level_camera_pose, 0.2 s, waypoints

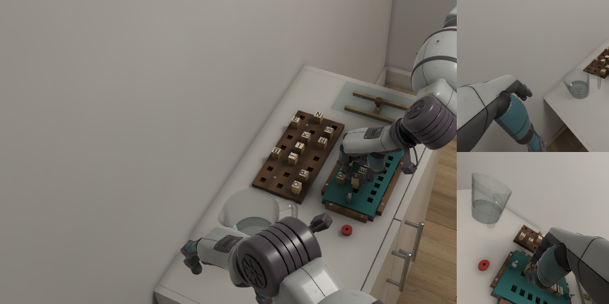R 187 1167 920, -6 100 3, -86 -7 51, 4, tips 21 41 153, 24 75 154, 8 56 79. L -77 935 527, -1 100 -1, 76 0 -65, 119, tips 22 14 152, 30 -130 154, 6 -130 154. Camera 1242, -7 75 65, 100 9 0
R547792480494600503414493551004t500500500i500500500m500500500 L481734382499600499576500435119t500500500i500500500m500500500

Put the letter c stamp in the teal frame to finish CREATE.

R547793480494600503414493551000t501508498i501493498
